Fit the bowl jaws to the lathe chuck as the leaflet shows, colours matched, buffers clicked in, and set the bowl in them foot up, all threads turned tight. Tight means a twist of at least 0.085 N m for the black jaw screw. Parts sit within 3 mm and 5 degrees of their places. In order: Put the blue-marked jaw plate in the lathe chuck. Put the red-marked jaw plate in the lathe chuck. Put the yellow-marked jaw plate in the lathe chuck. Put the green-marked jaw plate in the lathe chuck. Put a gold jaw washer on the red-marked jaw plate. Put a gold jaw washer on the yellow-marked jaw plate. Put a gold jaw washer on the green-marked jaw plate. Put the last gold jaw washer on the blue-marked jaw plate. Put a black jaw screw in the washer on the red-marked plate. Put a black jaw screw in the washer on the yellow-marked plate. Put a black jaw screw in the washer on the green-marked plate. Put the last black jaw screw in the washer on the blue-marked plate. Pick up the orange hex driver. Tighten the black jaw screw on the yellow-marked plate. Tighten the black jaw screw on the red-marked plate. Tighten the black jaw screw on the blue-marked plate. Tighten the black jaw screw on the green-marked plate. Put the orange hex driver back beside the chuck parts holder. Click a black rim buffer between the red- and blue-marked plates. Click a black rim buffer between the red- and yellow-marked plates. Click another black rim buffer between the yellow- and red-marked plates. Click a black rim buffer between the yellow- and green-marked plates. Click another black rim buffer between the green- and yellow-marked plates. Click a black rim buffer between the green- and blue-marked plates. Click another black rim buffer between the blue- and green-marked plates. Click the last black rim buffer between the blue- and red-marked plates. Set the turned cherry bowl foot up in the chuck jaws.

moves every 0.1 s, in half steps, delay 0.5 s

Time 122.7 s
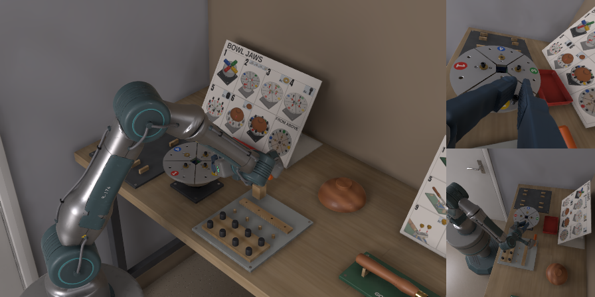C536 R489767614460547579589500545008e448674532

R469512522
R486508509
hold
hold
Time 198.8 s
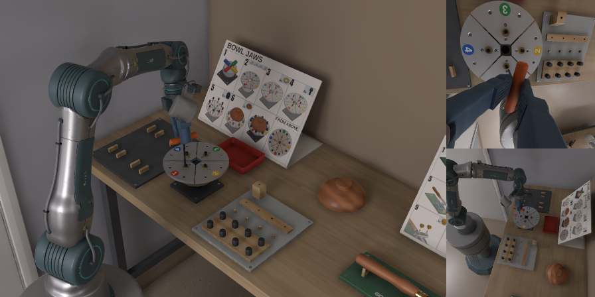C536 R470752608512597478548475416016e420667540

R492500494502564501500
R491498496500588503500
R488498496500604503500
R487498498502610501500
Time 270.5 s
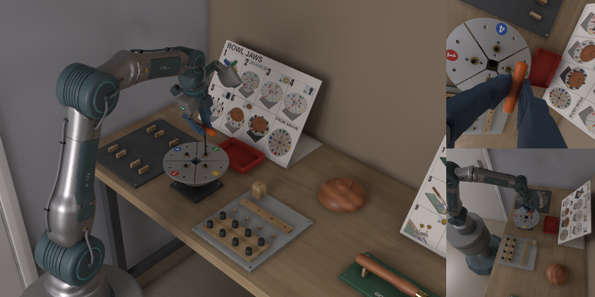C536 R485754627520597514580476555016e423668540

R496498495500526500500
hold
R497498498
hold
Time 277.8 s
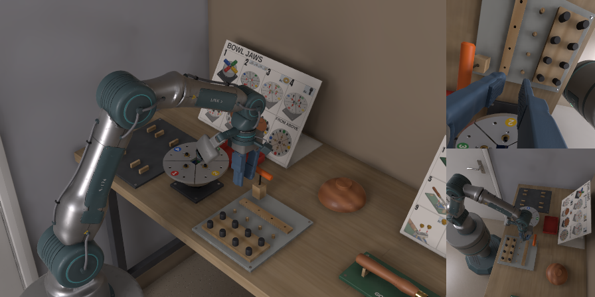C536 R506776587493599493429490430026e443674540

R492516494
R495504496500500500500
hold
hold
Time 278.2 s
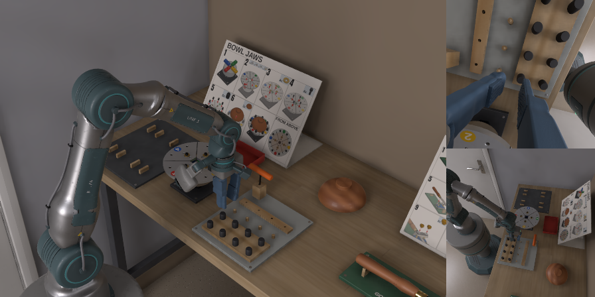C536 R494787575500600500429500430026e432667530

R500504500
R502514501
R500526500
R498532499
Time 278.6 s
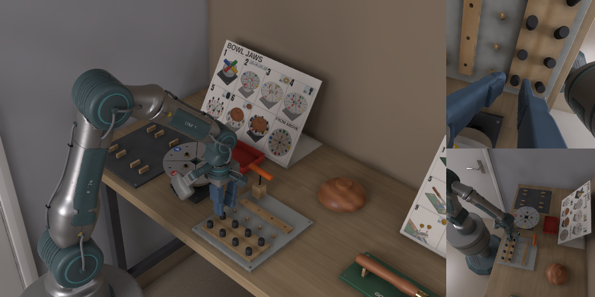C536 R494790575500600500428500430026e432668530

R498522499
R498506499
hold
R497498498501500498474
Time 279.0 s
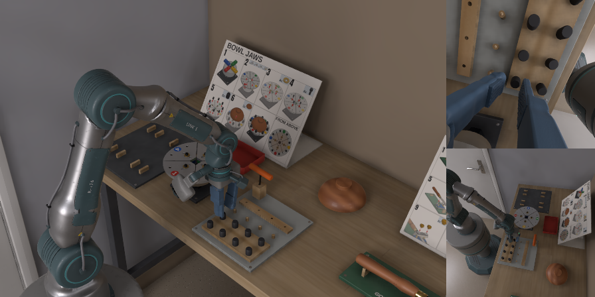C536 R494792575500600500428500430026e434668531

R498498499
hold
hold
hold
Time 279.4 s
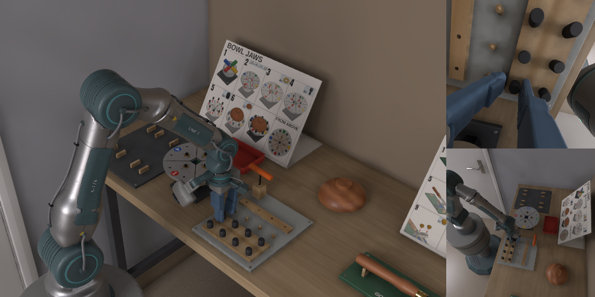C536 R494796575500600500428499430026e436669533

hold
R498482499
R498464499
R490444503
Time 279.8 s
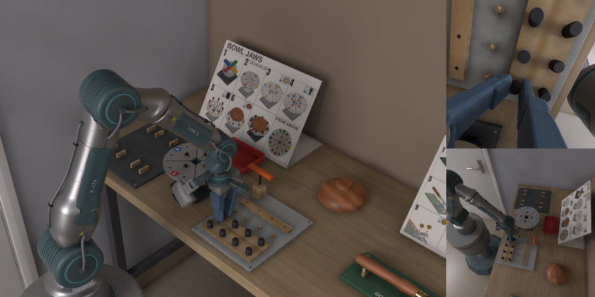C536 R494797575500600500428500430016e436669533

R483436510
R467430525
R452430539
R438436551
R430446558
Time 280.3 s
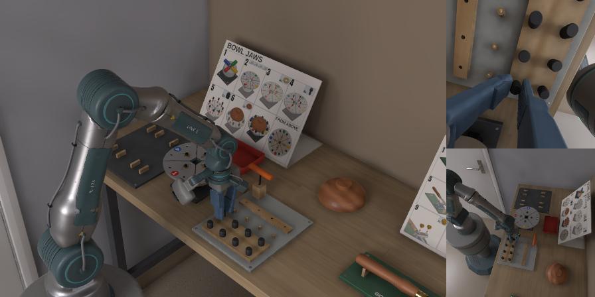C536 R494792575500600500428500430016e432668530

R427458563
R423466565
R420474566
R420482566
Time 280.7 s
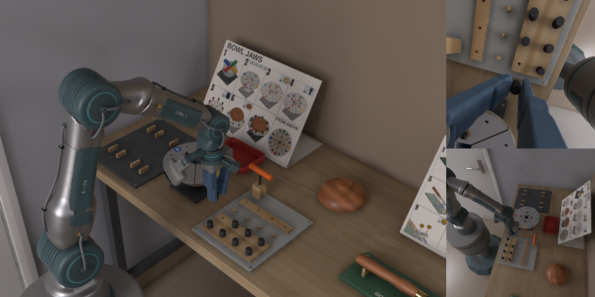C536 R486778582501600500428500430016e423665527

R426496560
R438506551
R457516535
R476522520
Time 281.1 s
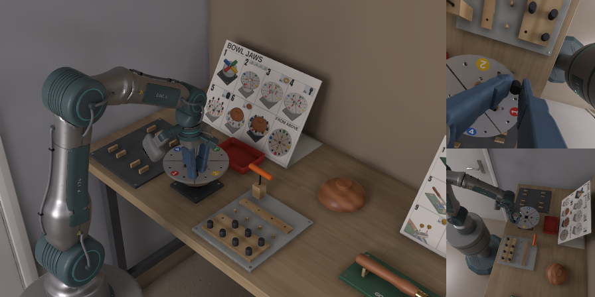C536 R473770593501600499428500430016e418664527

R490516507
hold
hold
hold
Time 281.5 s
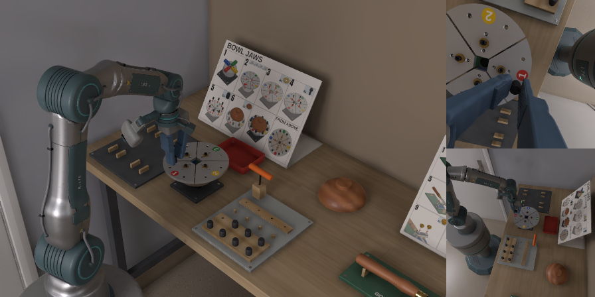C536 R457769607501600499428500430016e416665531

R500506497501500506500
R502512497499500512500
R502514497
R500512497
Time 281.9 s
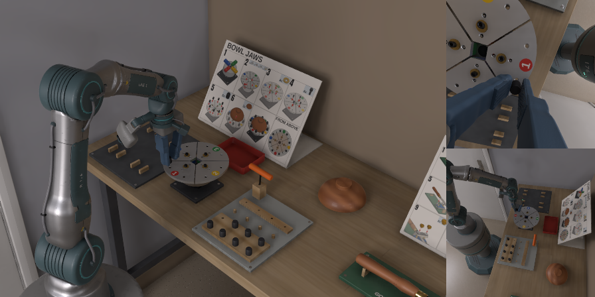C536 R455772609501600500428500430016e416665533

R498510496
R500510497
R500510497
R498510499
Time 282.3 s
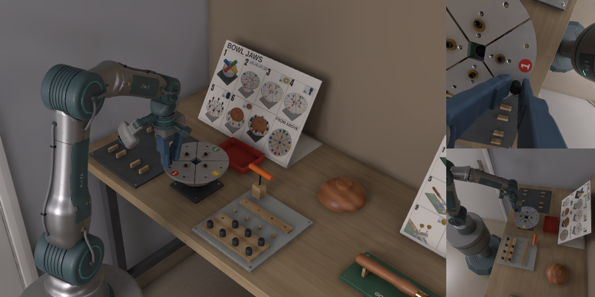C536 R455774609495600499428496430016e418666535

R498514499
R498518499
hold
R500516497
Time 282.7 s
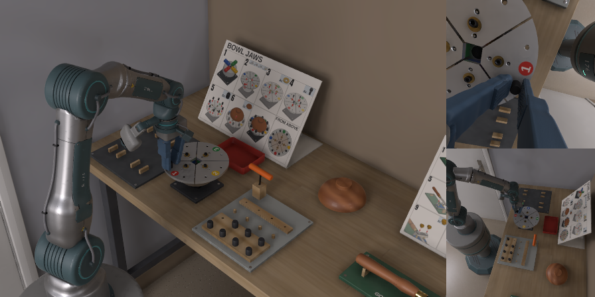C536 R455776609495600499428496430016e419666536

R500508497
R500500497
R500494497
R500490497
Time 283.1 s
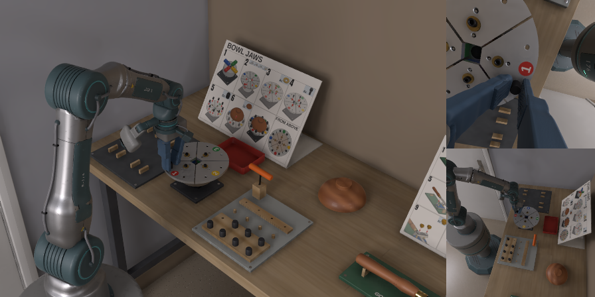C536 R455776609496600500428497430016e419666536

hold
hold
R498492496
R497496498500500500510
R497496498500500500509
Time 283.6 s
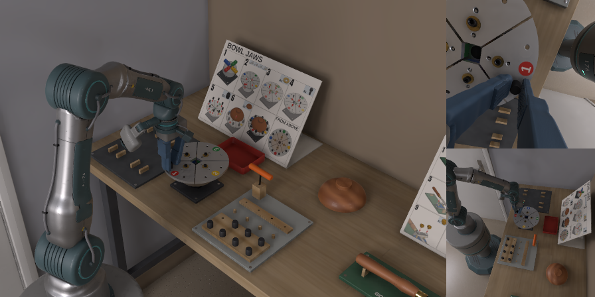C536 R455776609495600499428496430016e419666536

hold
hold
hold
hold
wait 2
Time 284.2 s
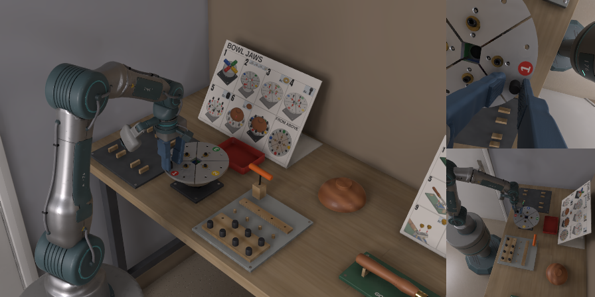C536 R455776609495600499428496430025e418666536

R498498496
R496494495
R495474496
R498454496
R507458488
R516478472
R529496454501500498500
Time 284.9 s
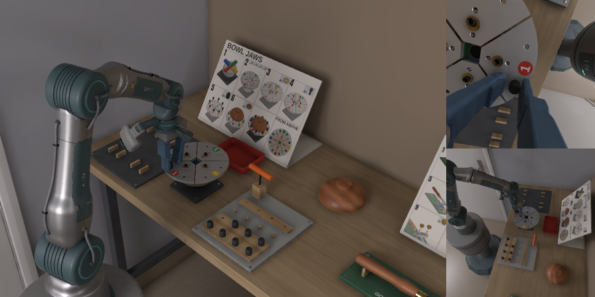C536 R455776608495600499428496430025e418666536

R540506438
R550514425500500497500
R553522420
R554528418498500496500
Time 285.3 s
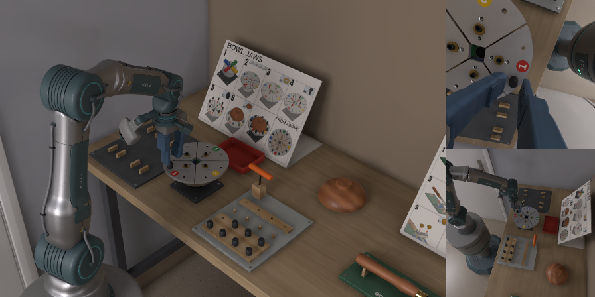C536 R456769606495600499428496430025e417665531

R554532418499500494500
R553536420
R551540423499500494500
R548544431
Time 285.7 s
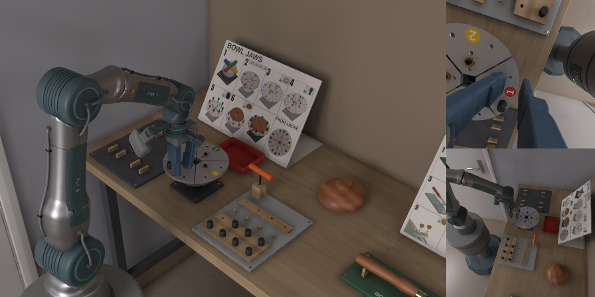C536 R467772591496600500429497430025e417663525

R538546441
R525540459
R512532477
R504516491500500497500
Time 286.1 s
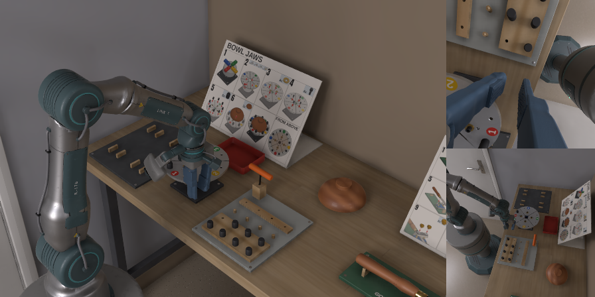C536 R478780575498600500429499430025e419663522

hold
hold
R498498499
R498500499
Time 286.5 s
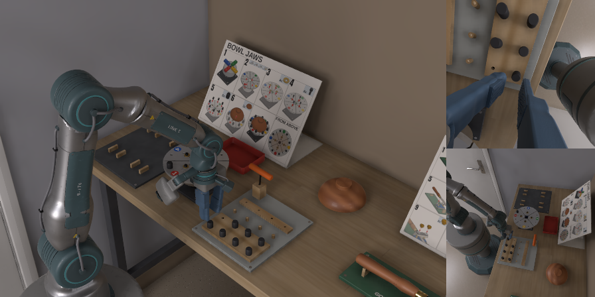C536 R484788566499600500429499430025e423664523

R500508500
R500516500
R500528500
R498532499
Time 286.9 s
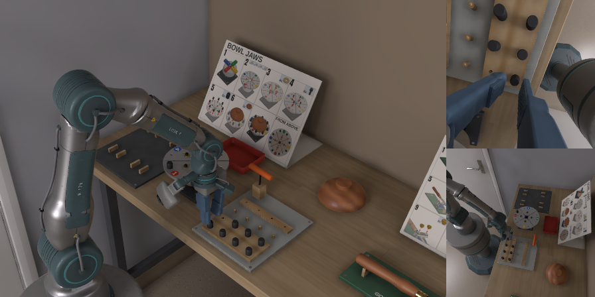C536 R485790566500600500429500430025e424665524

R500522497
hold
R497498498
R497498498500500500475
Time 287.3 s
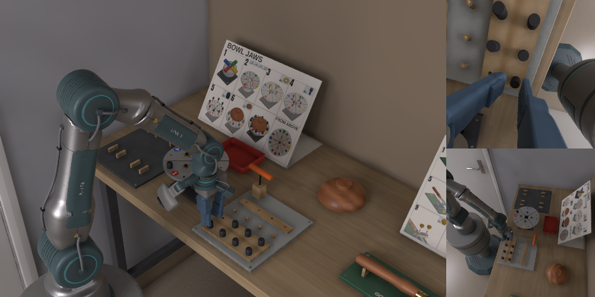C536 R485794566500600500429500430025e427665525

R498498499
hold
hold
hold
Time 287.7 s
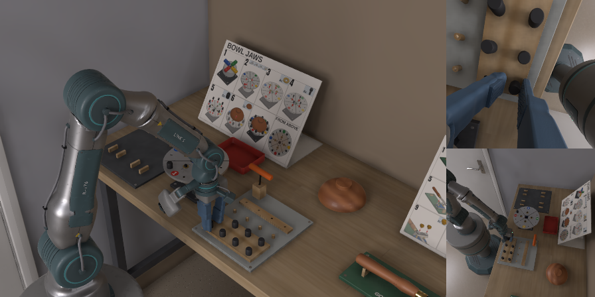C536 R485797566500600500428500430025e429666527

hold
R498482499
R497464500
R490448510
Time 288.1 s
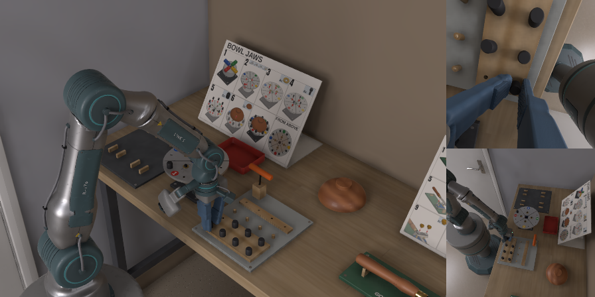C536 R485797566500600500429500430016e429666527

R481440526
R467436548
R456436567
R451440578
R448446581
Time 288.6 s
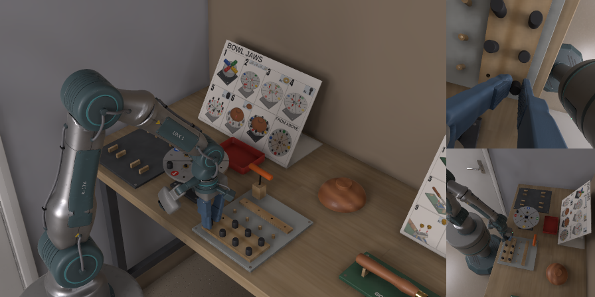C536 R485794566500600500429500430016e427665525

R450458580503500502500
R453470572
R464488553
R475502534
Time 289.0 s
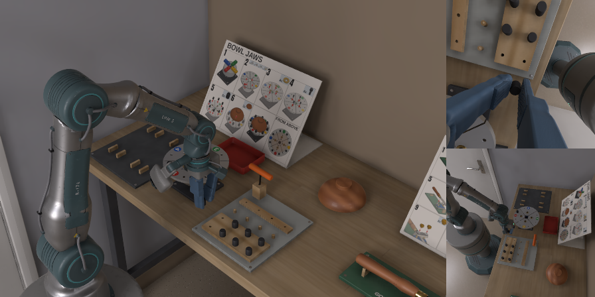C536 R479781576501600499428500430016e419664523

R488506516
hold
hold
hold
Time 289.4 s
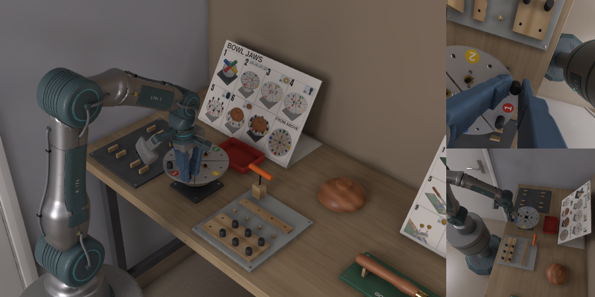C536 R469772592500600500428500430016e417664526

R500504500496500505500
R500510500494498508500
R501512498
R500510497499500502500
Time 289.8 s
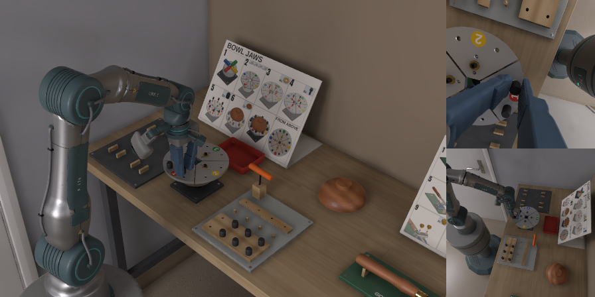C536 R466773597500600500428500430016e417664528

R498508499
R498510499
R498512499
R498512499
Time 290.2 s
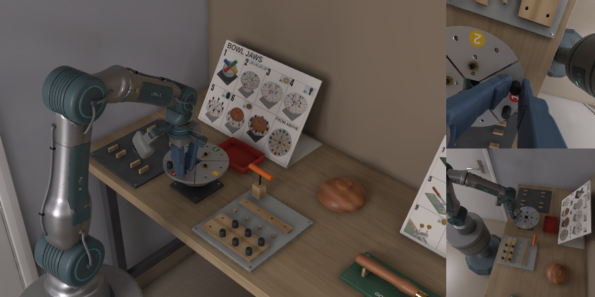C536 R466774597496600498429495430016e420665531

R498516499
R498518499
hold
hold
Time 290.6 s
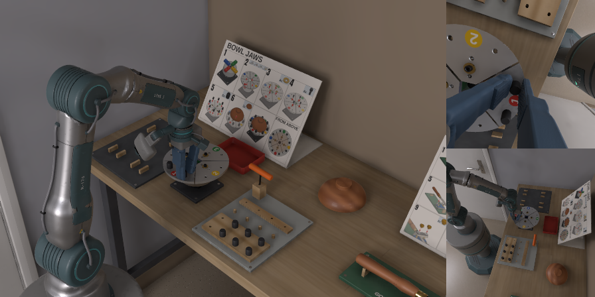C536 R466776597496600498429495430016e420665532

R498508499
R498502499
R500496497
R500492497
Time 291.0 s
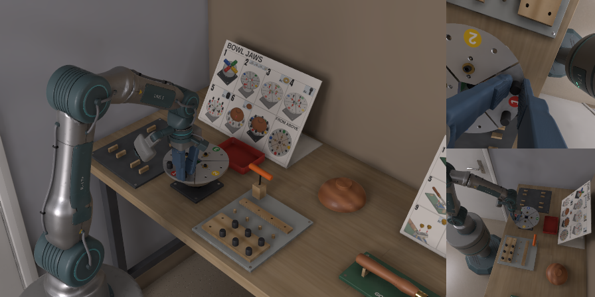C536 R466777597496600498429496430016e421665532

R500490497
hold
hold
R498494499
R497496498500500500510
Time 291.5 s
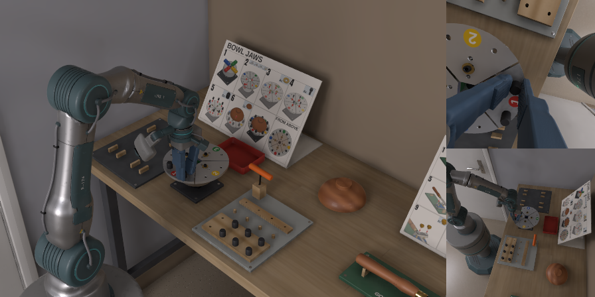C536 R466777597496600497429495430016e420665532

R497496498500500500509
hold
hold
hold
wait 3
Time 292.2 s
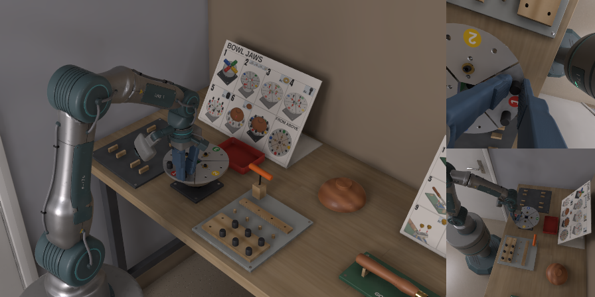C536 R466776597496600497429495430025e420665532

R497498498
R496494495
R496472495
R499454494
R511458488501500498500
R525480476
R544502460501500498500
R560516445
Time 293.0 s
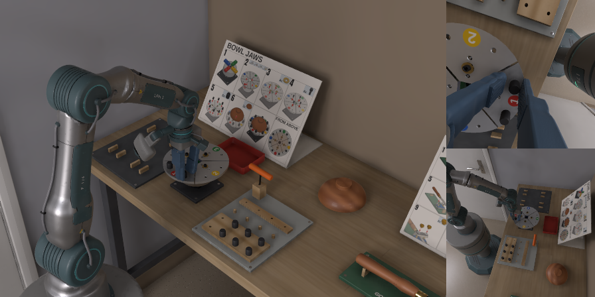C536 R466776597496600497429495430025e420665531

R571528433501500496500
R578536430
R579540429501500496500
R576544429
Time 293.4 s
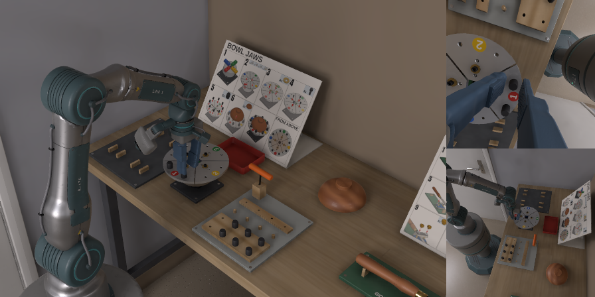C536 R470769594496600498429496430025e419664527

R570546435501500496500
R562548442
R545542459
R528532476
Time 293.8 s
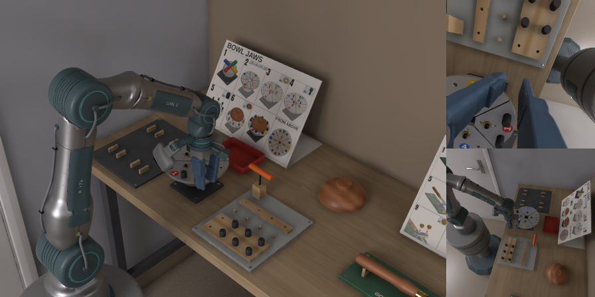C536 R485776580497600499429497430025e425665527

R511518488
R502504494500500497500
hold
hold
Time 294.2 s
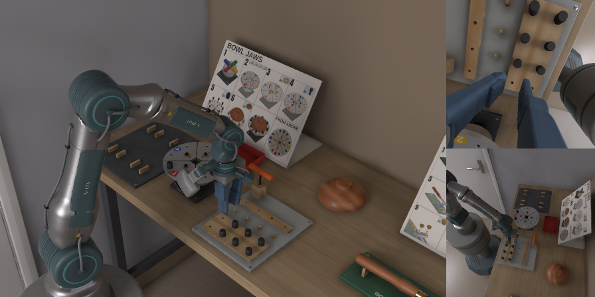C536 R499785569498600500429499430025e432667527

R499508502
R500518503
R500528503
R498532499
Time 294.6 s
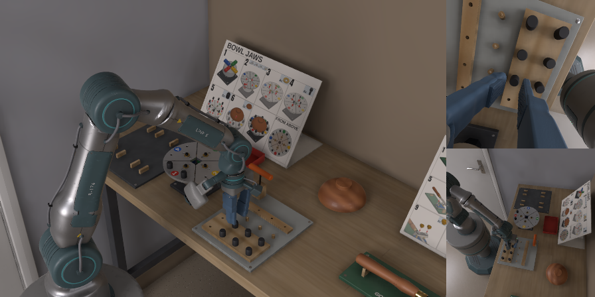C536 R502790565499600500429499430025e436668528

R497522498
R498508499
hold
R498496499501500498475
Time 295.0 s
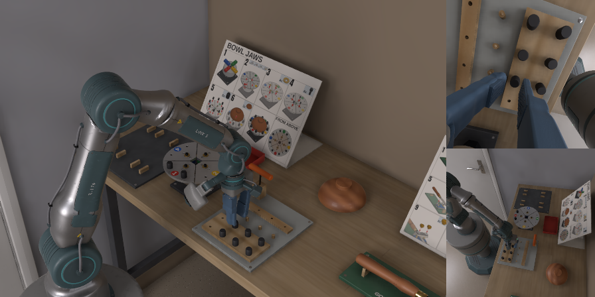C536 R503793566500600500429500430025e438669529

hold
hold
hold
hold
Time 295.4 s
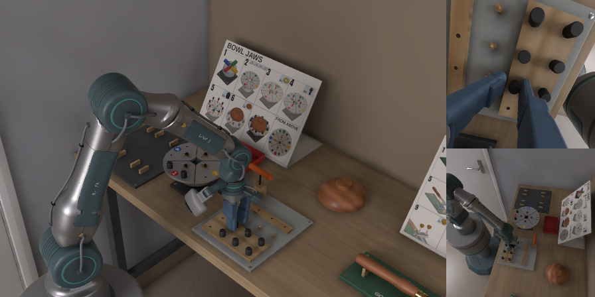C536 R503797566499600500429499430025e440670530

hold
R498482499
R497464500
R490450510
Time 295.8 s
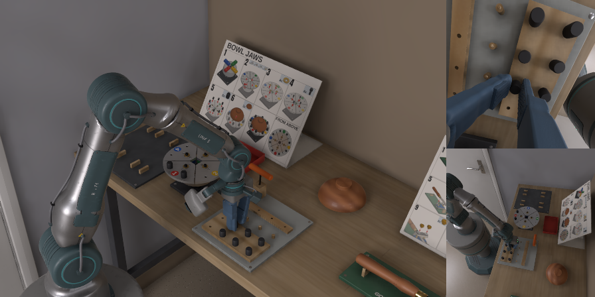C536 R503797566500600500429500430016e440670530

R478444524
R464440546
R456440564
R447444576
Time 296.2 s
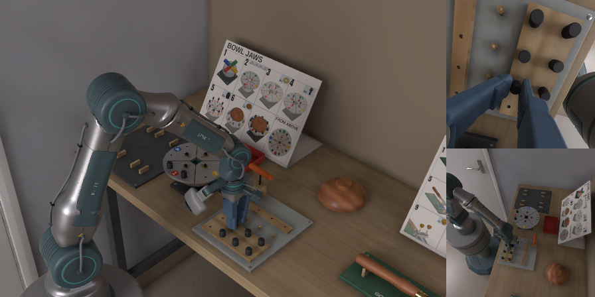C536 R503793566500600500429500430016e438669529

R445450579
R444458578
R448468571
R459484557
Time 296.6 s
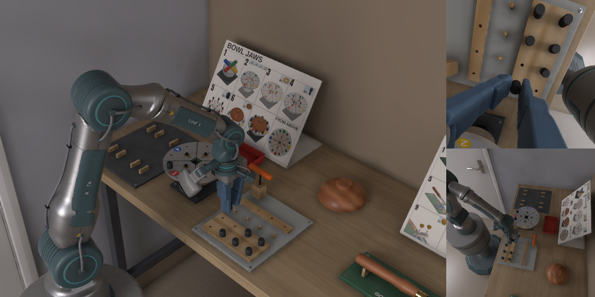C536 R498783573501600500429500430016e432667528

R473494537
R487500518
hold
hold
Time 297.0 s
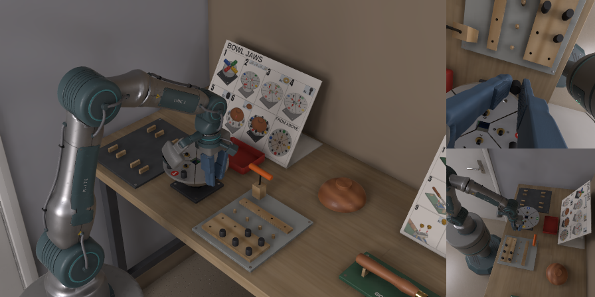C536 R485773592501600499429500430016e425666531

hold
R497504500499500504500
R497510500499500509500
R499512502
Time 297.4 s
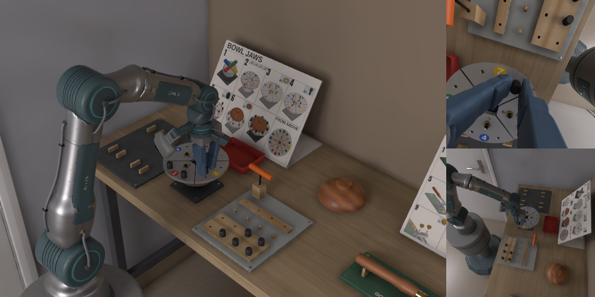C536 R482772597500600500429500430016e425666533

R498510499
R497510498
R497512498
R498516499
